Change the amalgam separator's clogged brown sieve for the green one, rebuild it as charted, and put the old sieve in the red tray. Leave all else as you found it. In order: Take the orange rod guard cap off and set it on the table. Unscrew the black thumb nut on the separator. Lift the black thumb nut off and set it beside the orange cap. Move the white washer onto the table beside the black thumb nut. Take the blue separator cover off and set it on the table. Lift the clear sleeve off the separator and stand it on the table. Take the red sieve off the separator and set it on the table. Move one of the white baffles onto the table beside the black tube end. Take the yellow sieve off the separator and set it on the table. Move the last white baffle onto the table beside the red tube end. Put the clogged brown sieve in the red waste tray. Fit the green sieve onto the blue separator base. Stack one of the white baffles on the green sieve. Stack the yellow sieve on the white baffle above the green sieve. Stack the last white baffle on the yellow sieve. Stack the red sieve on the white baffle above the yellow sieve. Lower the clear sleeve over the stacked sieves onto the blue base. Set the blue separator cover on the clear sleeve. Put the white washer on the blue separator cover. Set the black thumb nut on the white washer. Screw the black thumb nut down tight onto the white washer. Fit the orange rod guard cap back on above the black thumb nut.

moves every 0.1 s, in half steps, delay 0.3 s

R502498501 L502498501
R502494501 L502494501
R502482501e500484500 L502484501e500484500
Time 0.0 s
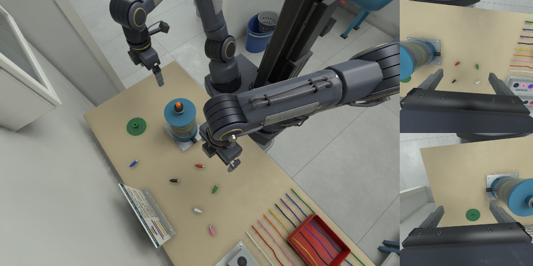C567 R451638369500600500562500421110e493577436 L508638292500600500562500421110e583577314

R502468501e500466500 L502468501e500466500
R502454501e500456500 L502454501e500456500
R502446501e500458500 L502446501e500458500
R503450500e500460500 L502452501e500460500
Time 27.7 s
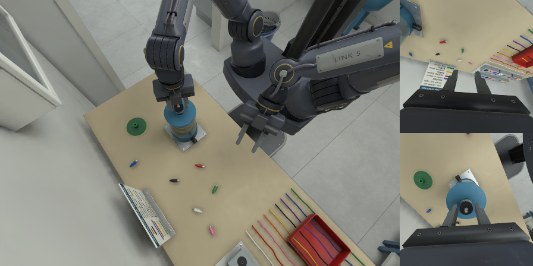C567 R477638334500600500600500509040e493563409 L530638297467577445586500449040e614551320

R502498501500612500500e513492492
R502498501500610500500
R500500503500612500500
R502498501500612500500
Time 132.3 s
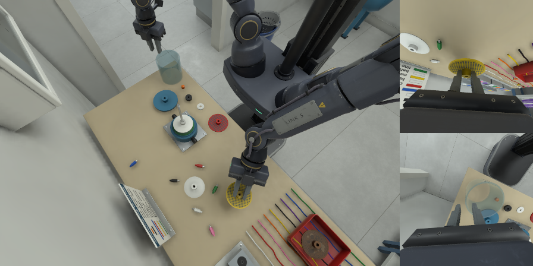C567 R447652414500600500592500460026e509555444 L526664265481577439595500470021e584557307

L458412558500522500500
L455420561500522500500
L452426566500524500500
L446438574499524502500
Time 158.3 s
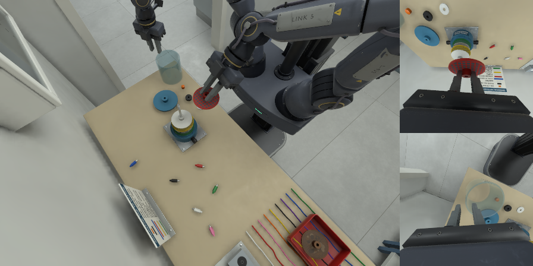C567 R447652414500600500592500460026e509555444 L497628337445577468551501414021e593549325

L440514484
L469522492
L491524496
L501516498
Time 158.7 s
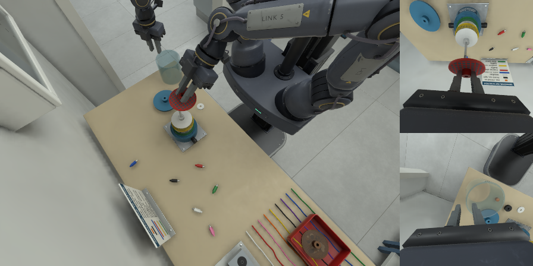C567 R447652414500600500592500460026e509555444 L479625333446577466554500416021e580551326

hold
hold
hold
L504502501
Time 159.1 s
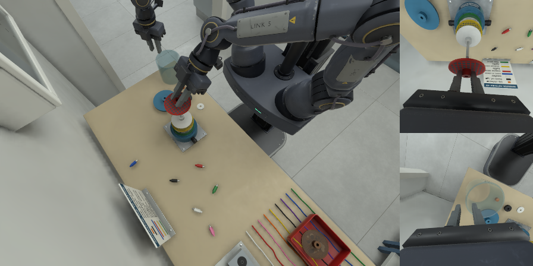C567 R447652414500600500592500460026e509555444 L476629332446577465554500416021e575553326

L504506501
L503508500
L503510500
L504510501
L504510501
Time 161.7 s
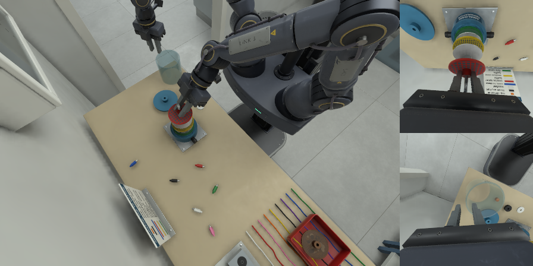C567 R447652414500600500592500460026e509555444 L476647332446576466553500415021e566556330

hold
hold
hold
hold
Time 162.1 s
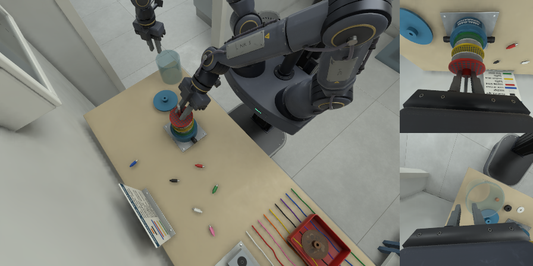C567 R447652414500600500592500460026e509555444 L476652333446577465553500416027e564557331

hold
R503512500
R502526501
R502534501
R502536501
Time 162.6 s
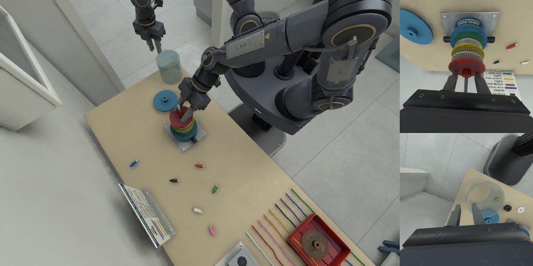C567 R447653414500600500592500460026e509555444 L476651333446577465553500415040e564557331

R503534500
R503528500
R503516500
hold
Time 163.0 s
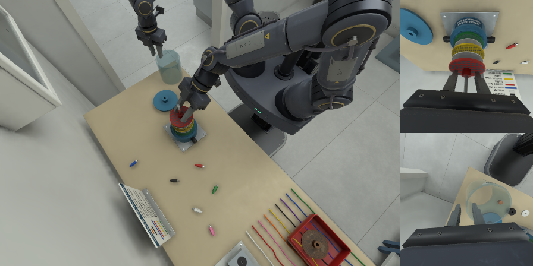C567 R447659414500600500592500460026e505557443 L476651333446577465553500415040e564557331

hold
R503498500500500500474
hold
hold
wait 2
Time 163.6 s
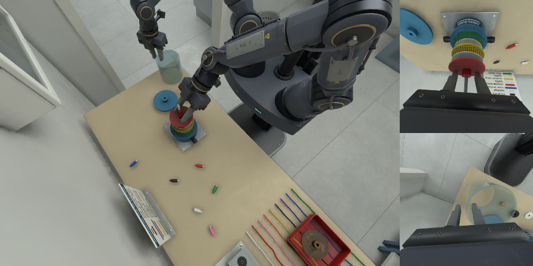C567 R447664414500600500592500460026e503558443 L476651333446577465553500415040e564557331

hold
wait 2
R503476500 L512484507
R503450500 L527466514
R505422494 L545444520
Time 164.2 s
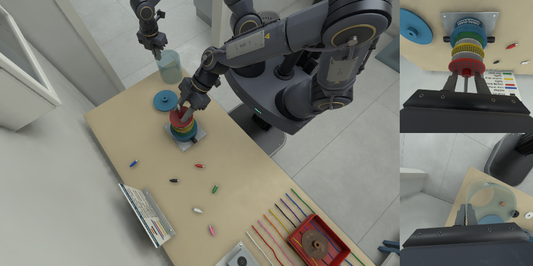C567 R447664414500600500592500460004e503558443 L476651333446577465553500415040e564557331

R507404483 L558432522500498500540
R512406464 L569440501500492500540
R517410443 L578456478500486500540
R519418430 L579478449500480500540
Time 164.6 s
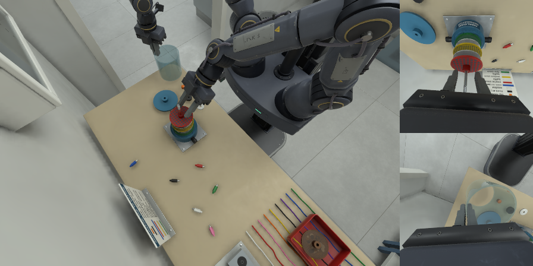C567 R447654414500600500592500460004e508556444 L481645335446576466553500415040e571554330

R520426425 L577496432500476500540
R521428424 L575504424501476498540
R521426424 L577506422500476500540
R521426426 L575506424500476500530
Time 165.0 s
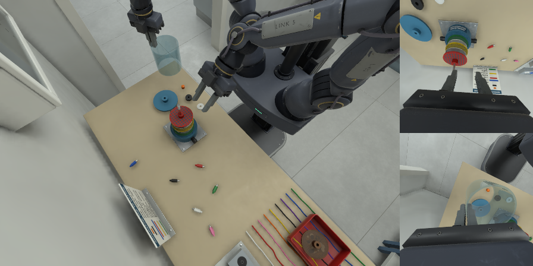C567 R449637405500600500592500460004e513554443 L494635333448576462559500420044e587549327

R522426422 L578506423500474500500
R523432418 L575506424500476500500
R524438413 L573506427500476500500
R524452409 L560504442500480500500
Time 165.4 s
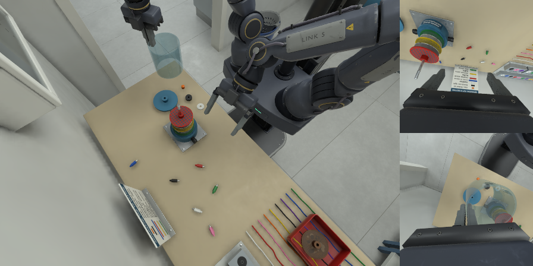C567 R453621388500600500592500460004e510554440 L510636317456577453573500431101e601549323

R526466403 L542502459498486499500
R526480400 L523500479
R526492400 L506498495500498500500
R526498407
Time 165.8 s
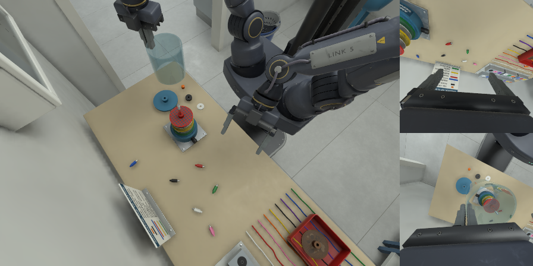C567 R458606368500600500592500460004e503556431 L527638299465577446584501447110e612550321

R522504419
R515526449
R508552479e486512492
R502570497e484510508
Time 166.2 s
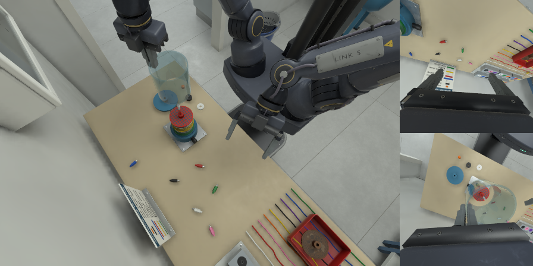C567 R463604346500600501592500460004e497559415 L529638297467577445586501449110e614550321

R502580501
R502584501
R502584501
R500586503
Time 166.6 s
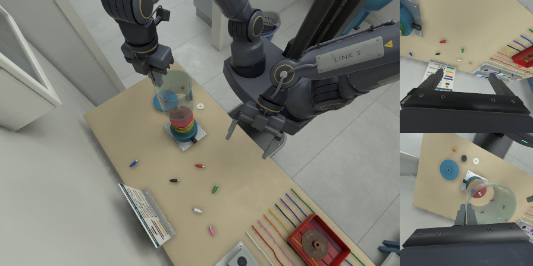C567 R465614339500600500592500460004e494562411 L529638297467577445586501449110e614550321

R503584502
R503574502
R502558501
R502542501
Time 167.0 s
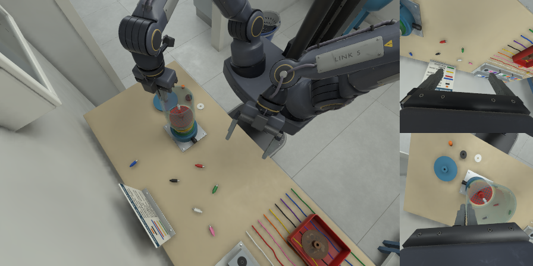C567 R465631338500600500592500460004e491564412 L529638297467577445586501449110e614550321

R502526501
R503512502
hold
hold
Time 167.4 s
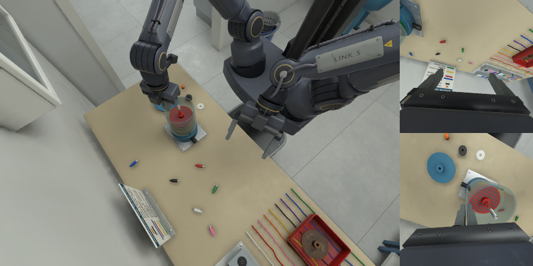C567 R465647338500600500592500460004e489566410 L529638297467577445586501449110e614550321

hold
hold
hold
L500500503
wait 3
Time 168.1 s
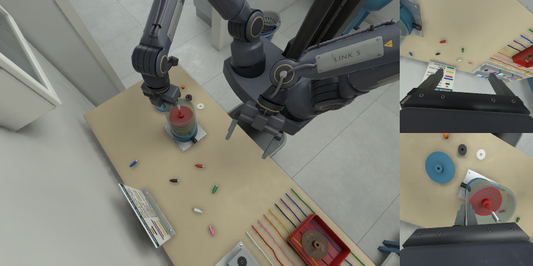C567 R465649339500600500592500460004e488566410 L529638297467577445586501449110e614550321

R502500501
R500506503
R500510503
R502510501
R502508501
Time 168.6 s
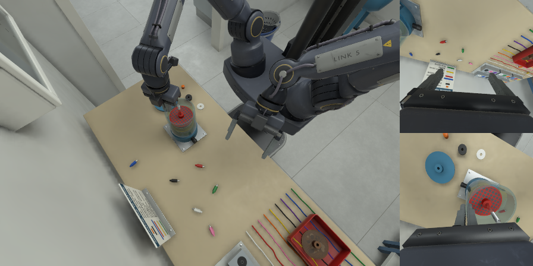C567 R465649339500600500592500460004e488566410 L529638297467577445586501449110e614550321

R502508501
R502506501
R502502501
hold
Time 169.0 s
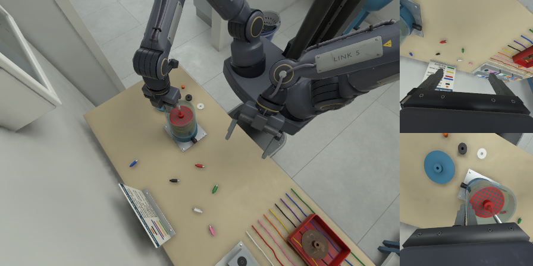C567 R465652339500600500592500460004e488567409 L529638297467577445586501449110e614550321

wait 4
R500498503
hold
hold
R502498501500500500518
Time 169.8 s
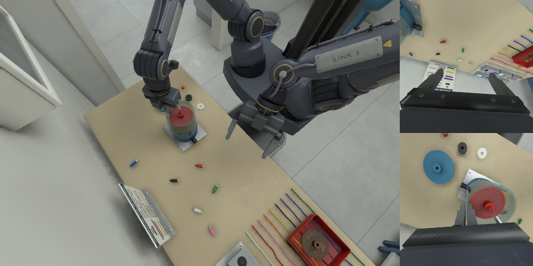C567 R465652339500600500592500460004e487567409 L529638297467577445586501449110e614550321

hold
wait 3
R502500501
hold
hold
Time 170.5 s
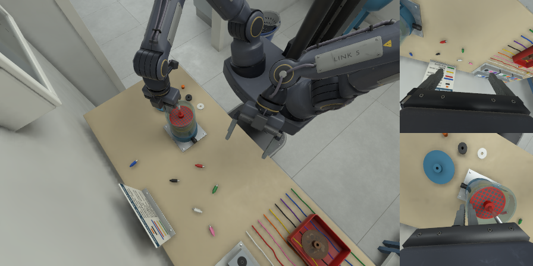C567 R465652339500600500592500460013e487567409 L529638297467577445586501449110e614550321

hold
R502476501
R502450501
R502422501
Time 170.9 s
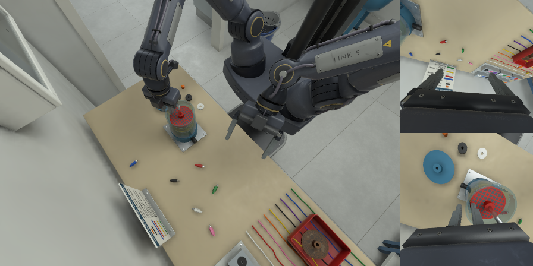C567 R465653339500600500592500460022e487567409 L529638297467577445586501449110e614550321

R502406504500500500524e514484515
R502412511
R498434523
R492466551
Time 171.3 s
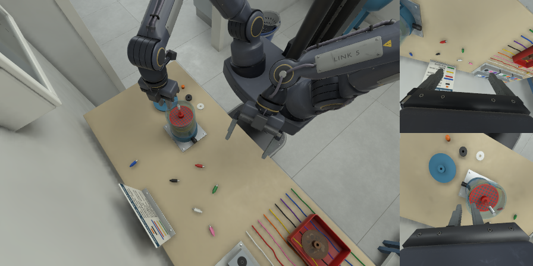C567 R465640339500600500592500460022e490565411 L529638297467577445586501449110e614550321

R487494579
R482526589
R478552585
R475574571
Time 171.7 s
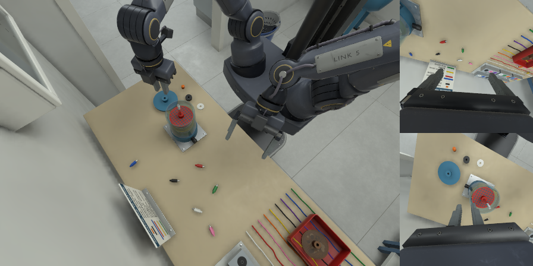C567 R464629344500600500592500460022e493561417 L529638297467577445586501449110e613550321

R476586557
R476596550
R478596541
R484594528
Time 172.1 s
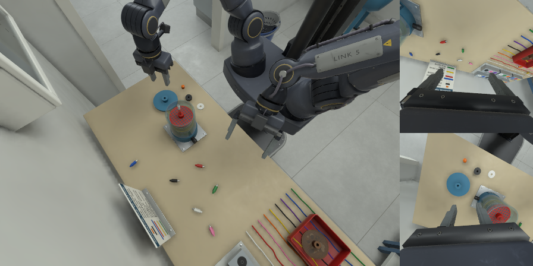C567 R459642363500600500592500460046e496559428 L529638297467577445586501449110e613550321

R491588519
R499566509
R500542503
R502518501
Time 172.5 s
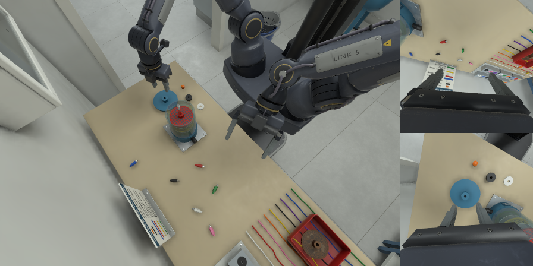C567 R454663371501600500592499460046e490563428 L529638297467577445586501449110e613550321

R502504501
hold
hold
R502510501e492508501
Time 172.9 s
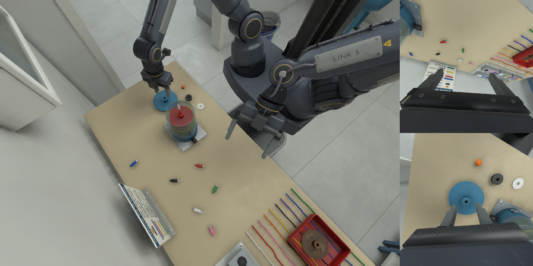C567 R454671372500600500592500460046e486566426 L529638297467577445586501449110e613550321

R502524501e485514497
R502540501e480518490
R502550501
R502542501
R502530501
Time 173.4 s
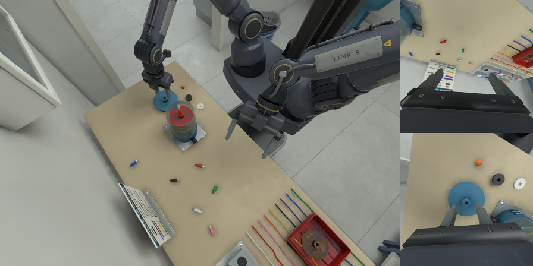C567 R454674372500600500592500460046e485568426 L529638297467577445586501449110e613550321

R503514500
hold
hold
R502498501499500502460
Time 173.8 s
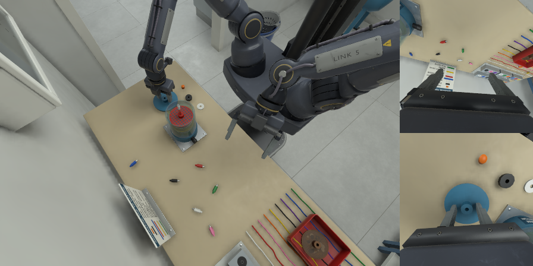C567 R454683372500600500592500460046e481572423 L529638297467577445586501449110e613550321

R502498501499500502460
R502498501500500500460
R502498501500500500460
R502498501500500500471
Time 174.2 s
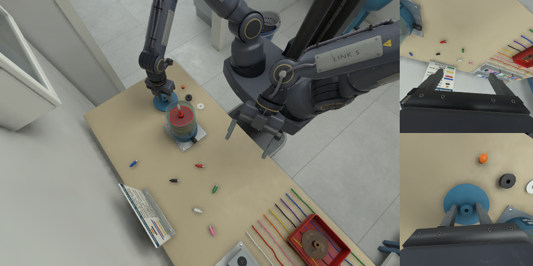C567 R454684372500600500592500460046e480572423 L529638297467577445586501449110e613550321

hold
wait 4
R501480498
R501456498
R505428496
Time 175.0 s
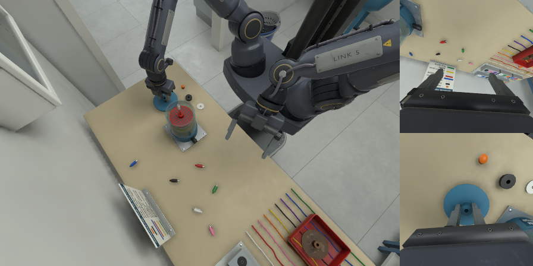C567 R454683372500600500592500460026e481572423 L529638297467577445586501449110e613550321

R509410491
R511402485
R514400481
R518400476
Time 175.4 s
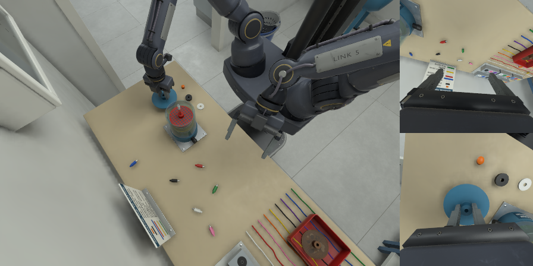C567 R454675371500600500592500460026e484568425 L529638297467577445586500449110e613550321

R519402474
R518402471
R521406468
R527408460
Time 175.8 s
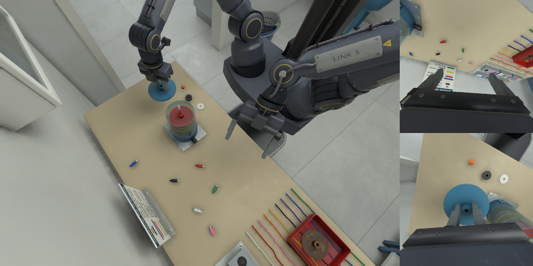C567 R457654367500600500592500460026e493561428 L529638297467577445586500449110e613550321

R534418450
R540434438
R547454428e487508456
R552474422
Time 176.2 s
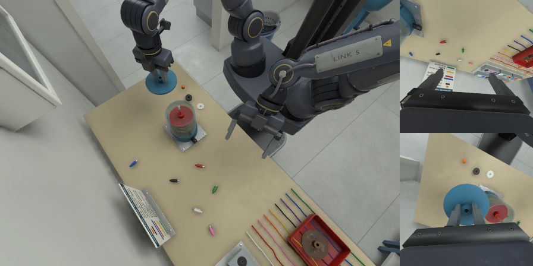C567 R461633360500600500592500460026e498558427 L529638297467577445586500449110e613550321

R551490420
R542506436
R530518455
R516524477
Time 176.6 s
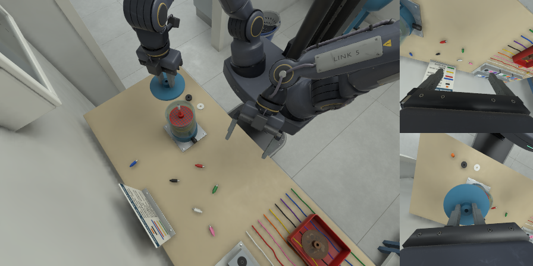C567 R471623345500600500592500460026e496559419 L529638297467577445586500449110e613550321

R508524493
R503514500
hold
R500498503
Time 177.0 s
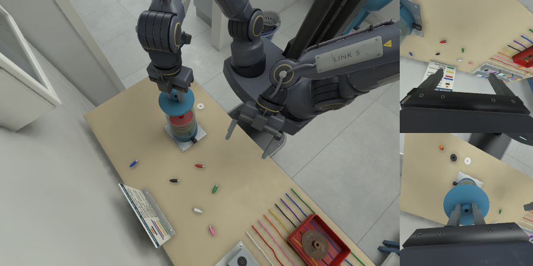C567 R477626334500600500592500460026e495561410 L529638297467577445586501449110e613550321

hold
hold
hold
R502500501
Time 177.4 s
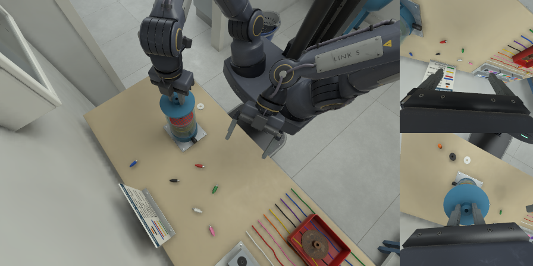C567 R477628334500600500592500460026e495561410 L529638297467577445586501449110e614550321

R503506502
R503510502
R502510501
R502508501
R502510501
R502510501
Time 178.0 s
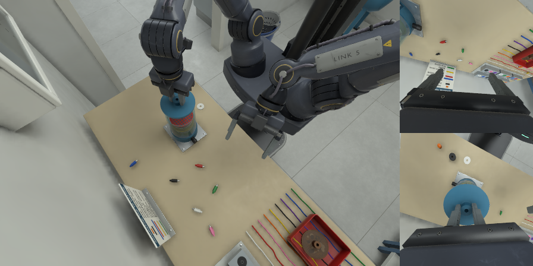C567 R477630334500600500592500460026e494561410 L529638297467577445586501449110e614550321

R502510501
R502510501
R502510501
R502508501
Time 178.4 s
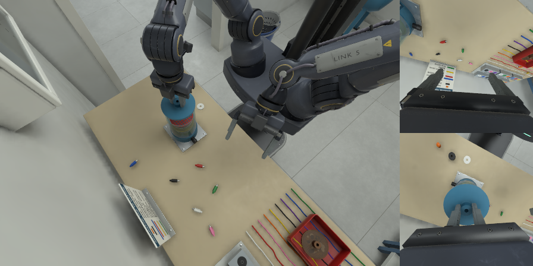C567 R477632334500600500592500460026e494562410 L529638297467577445586501449110e614550321

R502508501
R500510503
R500510503
R502510501
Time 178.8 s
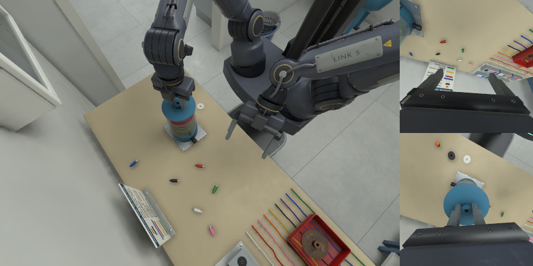C567 R477634334500600500592500460026e494562409 L529638297467577445586501449110e614550321

hold
hold
hold
R500510503
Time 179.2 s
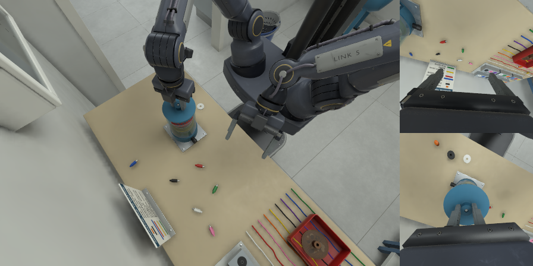C567 R477637334500600500592500460026e493563409 L529638297467577445586501449110e614550321

R500522503
R502528501
R502524501
R502518501
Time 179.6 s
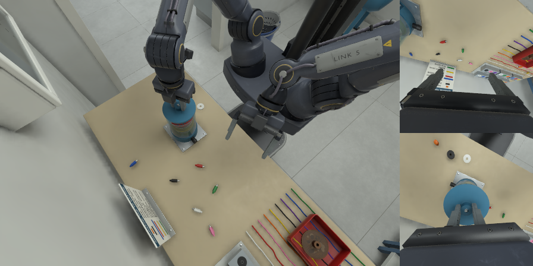C567 R477637334500600500592500460026e493563409 L529638297467577445586501449110e614550321

R502512501
R502506501
hold
hold
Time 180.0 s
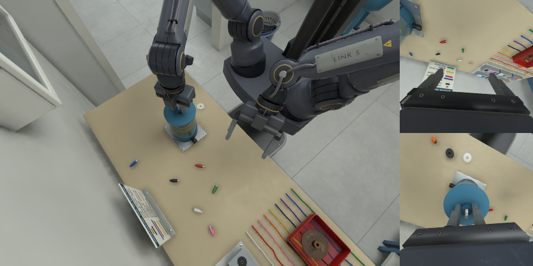C567 R477644334500600500592500460026e492564408 L529638297467577445586501449110e614550321

R503500502500500500520
hold
hold
R502500501
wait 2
